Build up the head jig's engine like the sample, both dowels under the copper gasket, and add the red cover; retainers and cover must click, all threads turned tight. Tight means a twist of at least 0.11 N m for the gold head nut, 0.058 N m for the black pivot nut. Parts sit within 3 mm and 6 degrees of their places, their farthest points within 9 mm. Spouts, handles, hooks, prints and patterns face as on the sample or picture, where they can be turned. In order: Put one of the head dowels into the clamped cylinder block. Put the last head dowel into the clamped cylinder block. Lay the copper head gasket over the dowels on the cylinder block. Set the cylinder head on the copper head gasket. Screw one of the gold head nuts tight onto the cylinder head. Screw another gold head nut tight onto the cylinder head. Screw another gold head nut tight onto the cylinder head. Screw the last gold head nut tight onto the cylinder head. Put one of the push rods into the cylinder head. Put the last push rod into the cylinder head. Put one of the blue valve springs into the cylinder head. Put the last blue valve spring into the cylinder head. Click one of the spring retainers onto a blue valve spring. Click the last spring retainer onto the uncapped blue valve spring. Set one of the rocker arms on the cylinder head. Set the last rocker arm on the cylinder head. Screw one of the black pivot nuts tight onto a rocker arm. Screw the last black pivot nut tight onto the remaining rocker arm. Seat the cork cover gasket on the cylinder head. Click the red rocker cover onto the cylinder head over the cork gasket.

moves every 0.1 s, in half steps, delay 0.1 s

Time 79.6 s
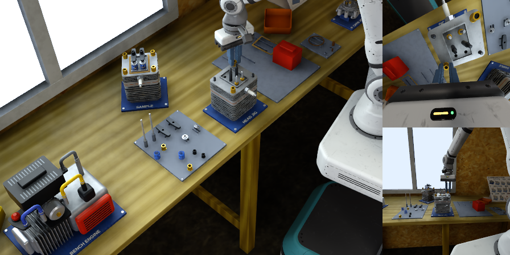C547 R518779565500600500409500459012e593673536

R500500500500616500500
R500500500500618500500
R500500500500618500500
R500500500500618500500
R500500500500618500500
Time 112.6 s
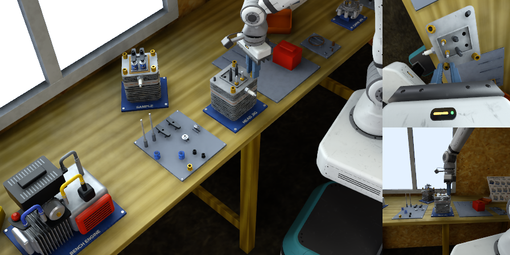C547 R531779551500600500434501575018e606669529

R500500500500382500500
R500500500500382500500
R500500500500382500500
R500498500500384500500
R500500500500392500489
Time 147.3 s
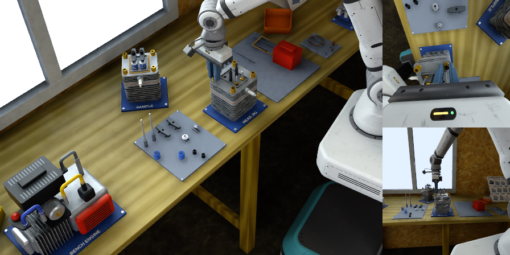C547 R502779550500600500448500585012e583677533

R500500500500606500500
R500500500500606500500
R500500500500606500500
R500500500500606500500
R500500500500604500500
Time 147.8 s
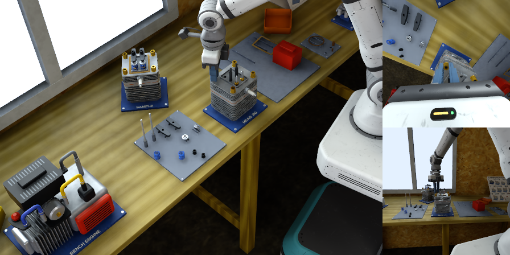C547 R502779550501600500541500591012e582677533

R500500500500604500500
R500500500500606500500
R500500500500606500500
R500500500500606500500
R500500500500606500500
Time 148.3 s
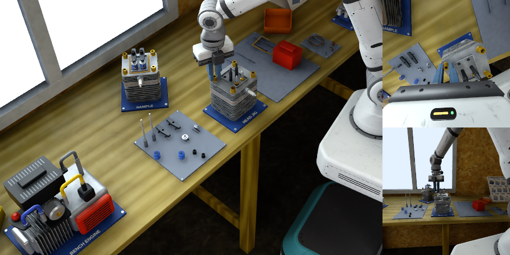C547 R502780550501600500599499517013e582677533

R500500500500600500500
R500500500500564500500
hold
hold
hold
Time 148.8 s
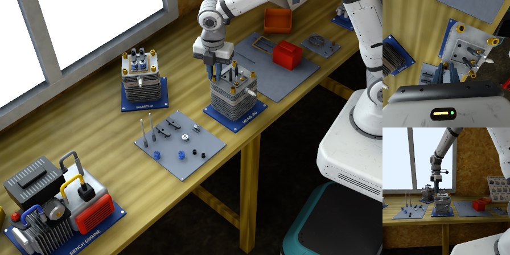C547 R502780550501600499592499461014e582677533

R500500500500500500510
R500500500500500500505
hold
hold
hold
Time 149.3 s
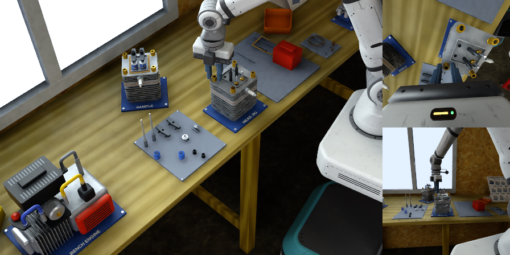C547 R502780550501600499592499461019e582677533

hold
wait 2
R499488498
R495478496502500501496
R477472485502496501500
R456472472500490500500
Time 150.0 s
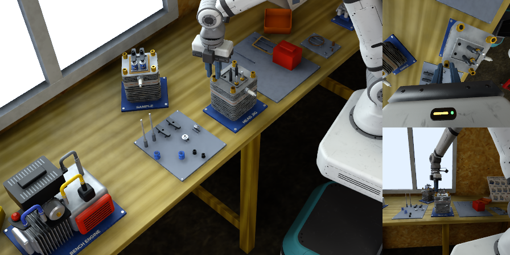C547 R500776548500600500593500462015e582677532

R433484459498486499500
R421496451500482500500
R415502450500480500500
R413502447499478502500
R413504447499478502500
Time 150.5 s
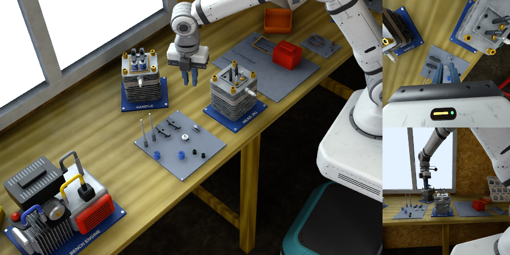C547 R479774536501600500598499479015e567685528

R413504447500480500500
R413504447500480500500
R417504448499480502500
R430514456499482502500
R443524466500486500500
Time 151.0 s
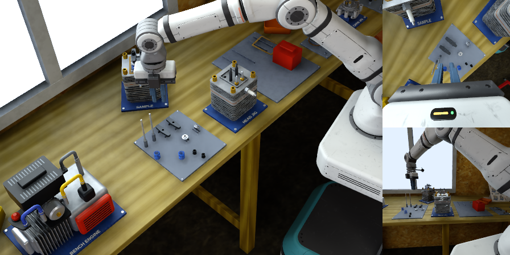C547 R457776522501600500600499497015e549701523

R466528480500492500500
R488524492499496502500
R500512500
hold
hold
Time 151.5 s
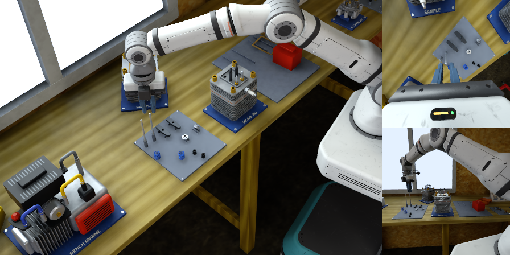C547 R452781520500600500600500501015e545706522

hold
hold
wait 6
R500508500
R498516499
R498522499
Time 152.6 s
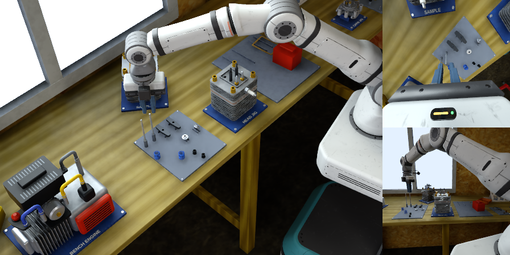C547 R453782520500600500600500501015e544707522

R500524500
R502522501
R500518500
hold
hold
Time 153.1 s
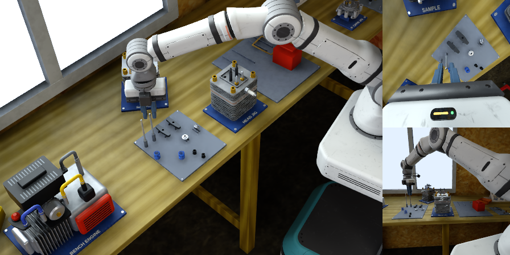C547 R452788520500600500600500501015e543708522

R502500499500500500485
hold
R500500500
hold
hold
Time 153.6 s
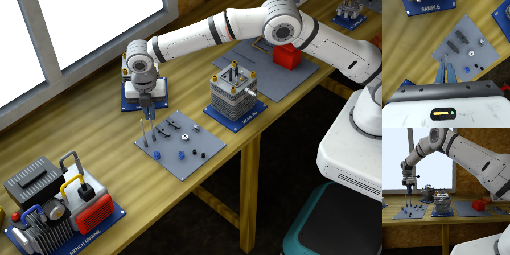C547 R452788520500600500600500501004e543708522

R500498500
hold
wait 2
R500486500
R500472500
R502456501
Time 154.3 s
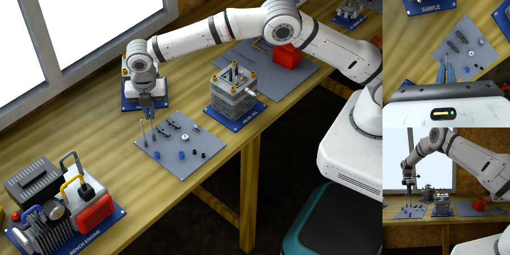C547 R452786520500600500600500501004e544707522

R507446504
R528436517500496500500
R553434532500490500500
R572438544500486500500
R582444547501484498500
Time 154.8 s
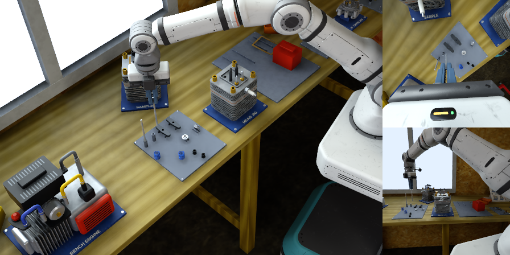C547 R460771524500600500600500506004e555695525

R585446550501484498500
R585446550500482500500
R585446552500482500500
R585448550501484498500
R587450551501484498500
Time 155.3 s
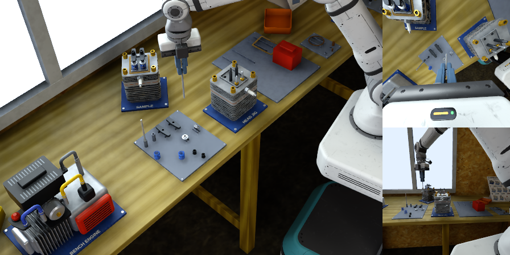C547 R482756538499600500598501521004e577679529

R588454553501484498500
R590470556501484498500
R590488556501484498500
R583506552500484500500
R571518542500488500500
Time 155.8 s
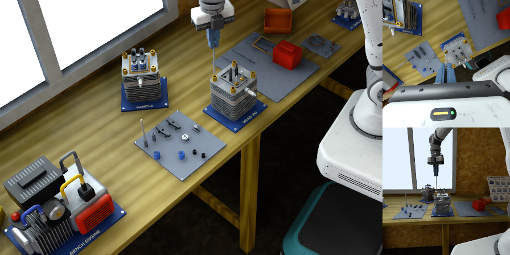C547 R506748553500600500593500536004e598671531

R545526526501494498500
R517528511
R501518502
hold
hold
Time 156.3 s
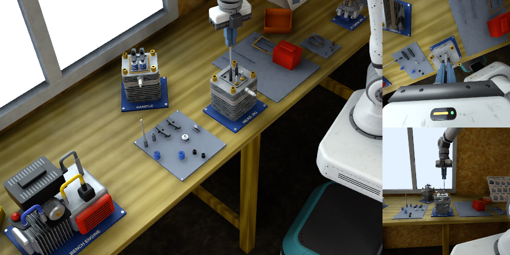C547 R514754557501600500592500540004e601670531

R500500500
hold
R501506498
R501512498
R501516498
